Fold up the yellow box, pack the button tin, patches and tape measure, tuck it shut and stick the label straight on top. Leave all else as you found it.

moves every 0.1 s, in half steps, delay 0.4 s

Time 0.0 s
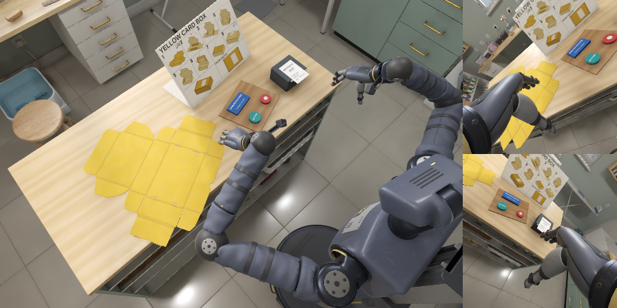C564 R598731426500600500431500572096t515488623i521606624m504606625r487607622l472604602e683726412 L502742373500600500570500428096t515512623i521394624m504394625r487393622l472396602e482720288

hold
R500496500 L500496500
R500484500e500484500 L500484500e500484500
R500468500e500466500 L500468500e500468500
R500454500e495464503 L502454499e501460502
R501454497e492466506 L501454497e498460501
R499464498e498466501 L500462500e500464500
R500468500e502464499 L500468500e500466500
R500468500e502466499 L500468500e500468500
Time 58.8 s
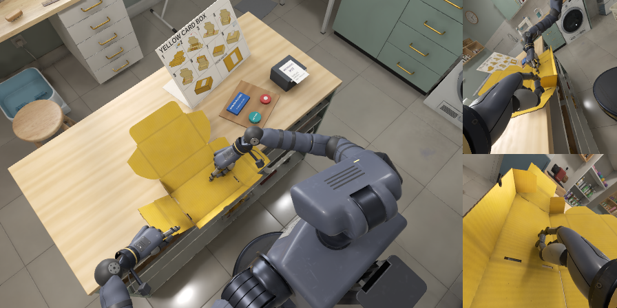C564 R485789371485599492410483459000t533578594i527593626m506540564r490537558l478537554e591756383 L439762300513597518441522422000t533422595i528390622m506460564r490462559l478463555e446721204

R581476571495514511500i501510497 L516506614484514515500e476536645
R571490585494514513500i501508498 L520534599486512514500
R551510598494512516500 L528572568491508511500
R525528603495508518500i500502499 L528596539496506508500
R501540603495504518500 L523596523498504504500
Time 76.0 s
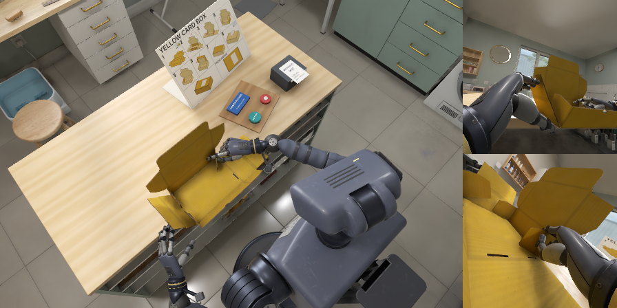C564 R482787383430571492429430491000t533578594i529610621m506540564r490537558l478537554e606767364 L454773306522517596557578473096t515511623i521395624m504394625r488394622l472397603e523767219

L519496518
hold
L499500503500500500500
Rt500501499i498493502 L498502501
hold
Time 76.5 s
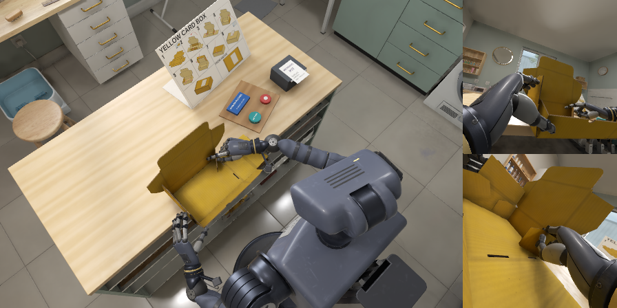C564 R482787383430571492429430491000t533578595i529611621m506540564r490537558l478537554e606767364 L465769315519514597561576477096t515511623i521395624m504395625r488394622l472396603e532766222

Li501501500
hold
Ri499494502
hold
hold
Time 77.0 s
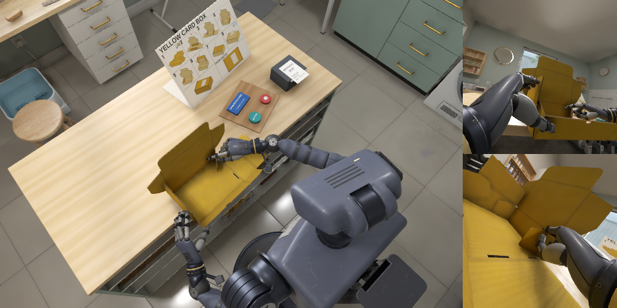C564 R482787383430571492429430491000t533578595i528610621m506540564r490537558l478537554e606767364 L465769315519514597561576477096t515510623i521395624m504395625r488394622l472396603e532766222

Li500501500
Ri499495502 Li500502500
Li499504501
Li499505502
Li499507502
Rt501500499 Li500508502
Li500507502
Ri500495502 Li500506502
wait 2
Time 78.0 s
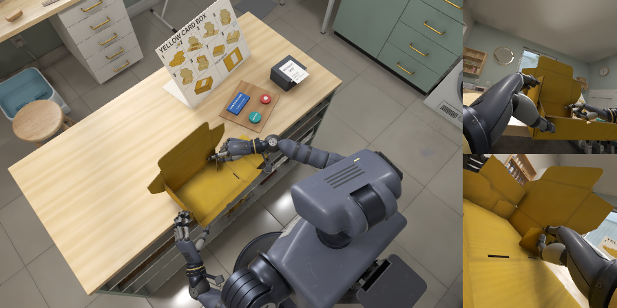C564 R482787383430571492429430491000t533578595i528610621m506540564r490537558l478537554e606767364 L465769315519514597561576477096t515510623i520400625m504395625r488394622l472396603e532766222

Rt499500500i499495502 Li500502500
R499510498 L499500503501500502500t500498501m500502500r500503500l500502501
R498516494499502498500 L497500507508500504500i501501500
R496522493t500500501 L496500508512500507500t500495501i501497499m499500500r500504500l500502501
R495524496501502497500t500500501 L494500509513500508500t500491502i501497500m500501500
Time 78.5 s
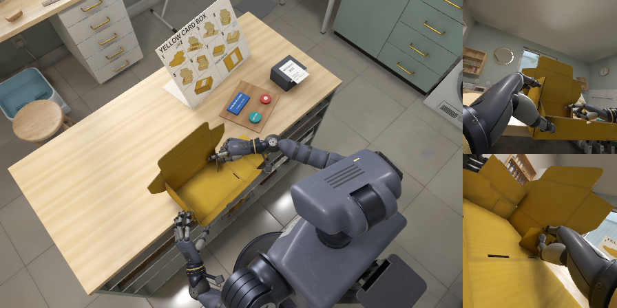C564 R482787383430571492429430491000t533578594i529610621m506540564r490537558l478537554e606767364 L465769315519514597561576477096t515510623i520405627m504395625r488394622l472396603e532766222

R496526498t500500502 L495500511513502508500t500490502i500498500r500505500l500504502
Ri499492503 L492502510513502508500i500501500
L492500510513500508500
Rt501498503 L493500512512500507500e483510514
Rt501497504 L493500512510500508500e479510509
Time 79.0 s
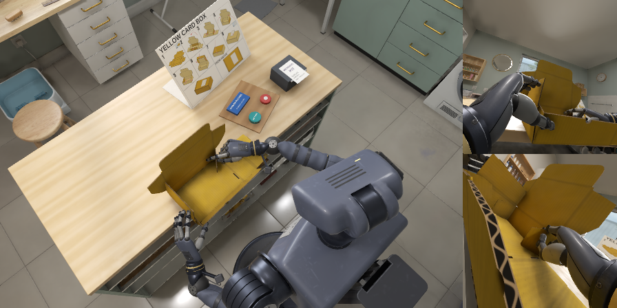C564 R482788382429570492430429493000t532579592i529612620m506540564r490537558l478537554e605768362 L464769316519505598556582485089t515503625i521402627m504397625r488400622l472400605e530769228

Ri499491504 L492500510511500509500m500501500e482510517
Rt501497504 L494500509509500506500
Rt501497504 L496500508t499497500i500501500r500501500
Rt500497504i499489505 Lt499495500m500501500
Lt500494500i500502500
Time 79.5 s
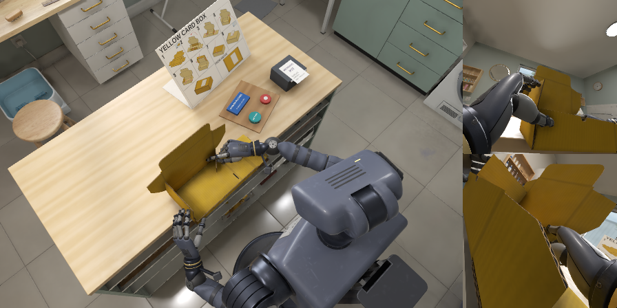C564 R482788382429570492430429493000t533579593i529613620m506540564r490537558l478537554e605768362 L463768318519496598549587495085t516500626i521404626m504398625r488403622l472402606e526771232

Rt500498504i498487505 Lt500493500i500503500m500502500r500501500l501501501
L497502507497504502500t500492500i501505500m500503500r500502500
Ri498486506 L497502509488512508500t499491500i501506500m500504500r500502500l500502501
Ri499485506 L494500513482516512500t499490500i500507501m500504501r500503500l500502501
L496500515478516514500t499489499i500508500m500505500r500504500l500502501
Rt500499502i498483506 L497502514476514514500t499489499i500509500m500505500l500503501
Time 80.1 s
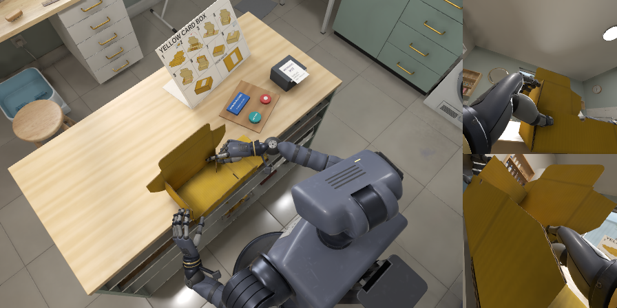C564 R482788382429570492430429493000t533577595i529614620m506540564r490537558l478537554e605768362 L463768319520494598548588496079t516496626i520405626m504400625r488404622l472403606e525772233

Ri498482506 L499504513473510513500t499489499i500510500m500505500r500504500l500504502e457488454
Rt500500501 L503506512468506514500t499494499i500509500m500506500r500507500l500507501e456482445
Ri499482505 L503506512467504515500t498499499i499507499r500508500l500508501e460480447
Ri499482505 L504506514461506517500t498500499i499507499m500504499r500507500l500505500
L504508514450510519500i499506500m500502500l499501499
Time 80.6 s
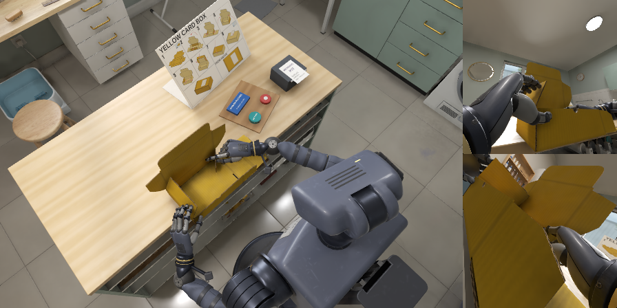C564 R482788382429570492430429493000t533577596i529614620m506540564r490537558l478537554e605768362 L463769321532515593535590473062t517485625i521411626m504407625r488409622l472408608e513771224

Rt500501501 L504510514442512521500t499498500i500507500m500504500r500504500l499501498
Ri500484505 L507512517441512523500t499497500i500506500r500501500
Rt500501500 L504510514456510520500t500496500i500505500m500504500l500499498
L499510503477510513500i500504500m500504500
L498510494490510507500i500502500
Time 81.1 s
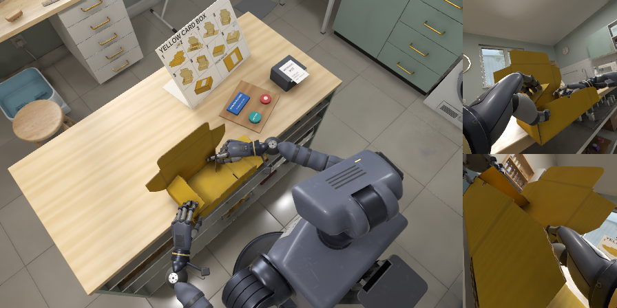C564 R481788382429570492430429493000t533577595i528610621m506540564r490537558l478537554e605768362 L465771323533554577518577438052t516482624i521418625m504413625r488417621l473420611e493761207

Ri500483506 L499510491493510504500t499504500i500498500m500501500r500502500l500498500
L493508493493514507500t499511500i500492500m500499500r499500500l500496500
Rt500501500 L484506494488524515500t499512500i500492500m500498500l500496500
L476506497483536521500t499511500i500493500m500498500r500499500l500495500
L470504498480544528500t499508500i500496500m500499500l500498500
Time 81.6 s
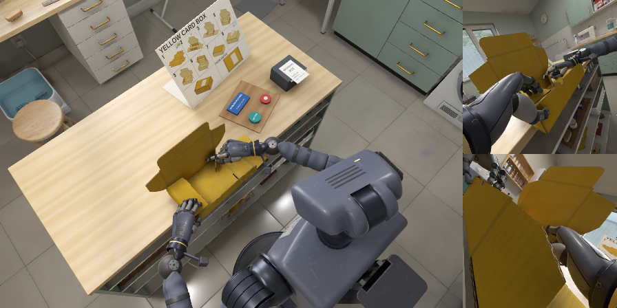C564 R481788382429570492430429493000t533578595i528611621m506540564r490537558l478537554e605768362 L465773323529577556501559419043t516478624i521424625m504417625r488415621l473419609e476752203

Rt500502499i500480506 L463498505478546529500t499503500i500498500m499501500r500501500l500499500
L455492515480544528500t500499500
Ri499479506 L451490523480542528500t500494500i500502500m499501500r500501500l500504500
Rt499502498i499479506 L452488525480542528500t500490500i500505500m500503500r500501500
L461490521484532520500t500492500r500501500
